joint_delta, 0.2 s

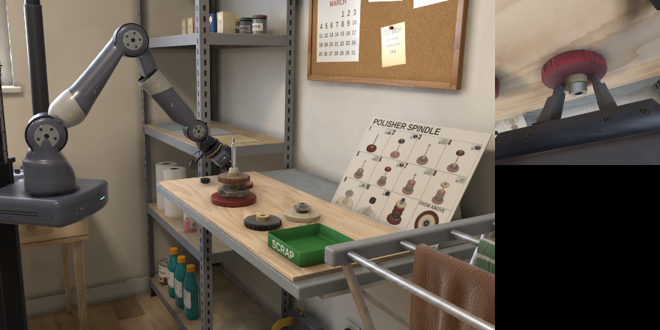R joints -34 48 92 -1 -1 1, 551 330 885, 54 36 -76, -56 83 0, 45. Torso joints 511. Base. Camera 950 -1282 1277, -22 95 -21, 97 22 0

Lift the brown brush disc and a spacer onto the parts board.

R503461506533534465515 B500500500
